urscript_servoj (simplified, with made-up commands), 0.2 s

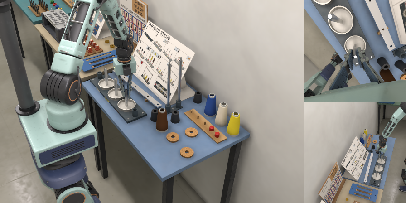R joints -38 41 -1 112 2 27 -43, 389 276 104, 0 1 -100, 98 -18 0, 13. Torso joints 437. Base. Camera -187 -1024 1151, 38 69 -62, 87 -49 0
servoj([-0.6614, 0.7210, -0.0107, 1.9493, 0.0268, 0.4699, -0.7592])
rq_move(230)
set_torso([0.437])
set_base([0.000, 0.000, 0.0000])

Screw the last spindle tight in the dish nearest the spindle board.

servoj([-0.7714, 0.7269, -0.1372, 1.9453, 0.1843, 0.4840, -0.4128])
rq_move(255)
